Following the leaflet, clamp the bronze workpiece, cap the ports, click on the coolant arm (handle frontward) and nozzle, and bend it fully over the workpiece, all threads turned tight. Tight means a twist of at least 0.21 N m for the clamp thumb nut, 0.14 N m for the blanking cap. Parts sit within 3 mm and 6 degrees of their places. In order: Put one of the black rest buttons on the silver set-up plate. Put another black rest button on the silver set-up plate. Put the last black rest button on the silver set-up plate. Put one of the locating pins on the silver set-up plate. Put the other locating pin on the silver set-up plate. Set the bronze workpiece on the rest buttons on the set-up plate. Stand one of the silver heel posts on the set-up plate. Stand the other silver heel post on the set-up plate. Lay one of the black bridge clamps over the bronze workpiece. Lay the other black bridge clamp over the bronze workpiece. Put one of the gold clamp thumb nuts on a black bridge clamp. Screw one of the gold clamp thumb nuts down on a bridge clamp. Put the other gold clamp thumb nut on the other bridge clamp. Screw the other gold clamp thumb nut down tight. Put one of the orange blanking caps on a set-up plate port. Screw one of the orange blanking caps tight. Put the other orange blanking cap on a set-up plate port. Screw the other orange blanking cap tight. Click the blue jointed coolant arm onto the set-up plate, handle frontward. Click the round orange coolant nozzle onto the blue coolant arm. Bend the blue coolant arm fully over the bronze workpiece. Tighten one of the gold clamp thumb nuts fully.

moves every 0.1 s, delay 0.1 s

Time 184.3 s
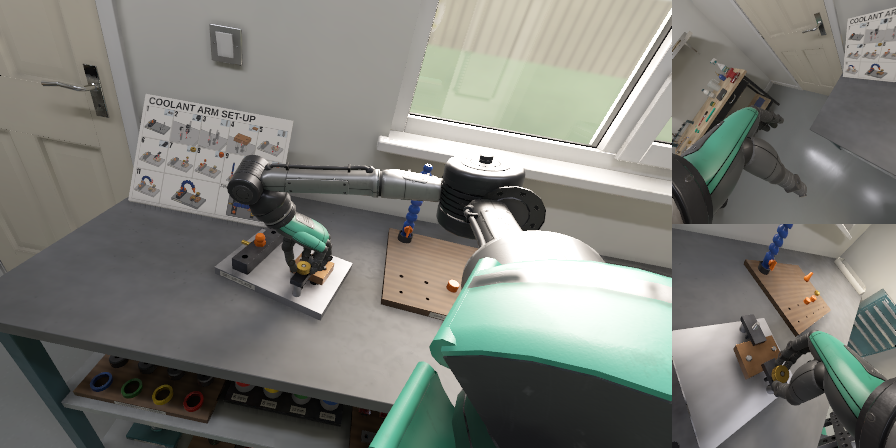C533 R498605364500600500597500523022t514524624i524560625m507563626r490543556l478542551e553543337 L411503303501600500580500439096t515512623i521394624m504394625r487393622l472396602e424512225 E447526

R500499501500472500500t500498500i500503500m500503500
R501499501500459500500t500495500i500509500m500508500r500498502l500499502
R501500501500450500500t501495500r500499504l500499503
R500500501500445500500t501497500r500497505l501498506
R500499501500443500500t501501500m500501499r500499506l500500504
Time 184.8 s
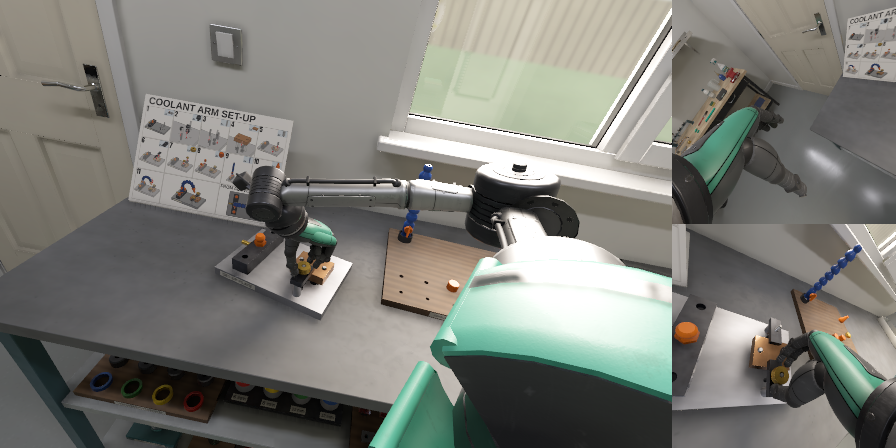C533 R498605364501600500565500576035t514519624i524569625m507571626r490541558l478540553e562543334 L411503303501600500580500439096t515512623i521394624m504394625r487393622l472396602e424512225 E447526

R500499500500443501500t500504500l500499502
R500499500500443501500i499501500r500500504l500500502
R500500500500443501500e543503467
R500500500500444500500t500501500r500500502
R499499500500447501500r500500502l500500502
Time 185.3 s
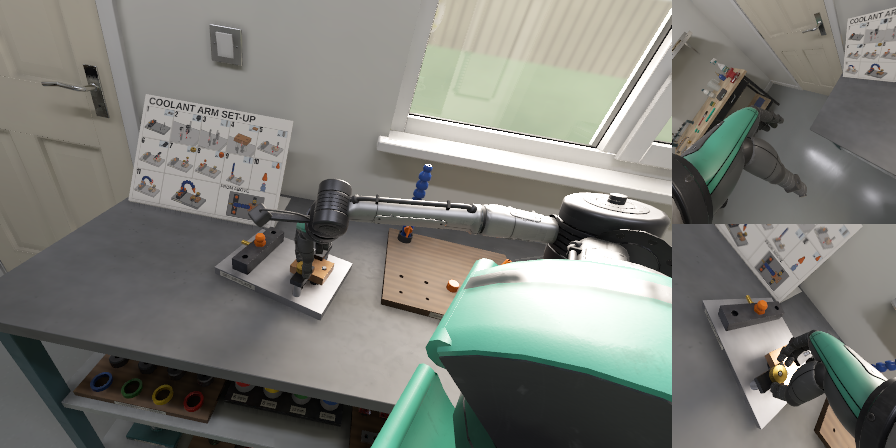C533 R498605364501600499472501596034t515522624i523571625m507571625r490540565l478540557e585544320 L411503303501600500580500439096t515512623i521394624m504394625r487393622l472396602e424512225 E447526

R500500500500451501500r500500501
R500499500500454502500
R500499500500455502500l501500501e501501498
R499499501499456501500
R499499500499454501500
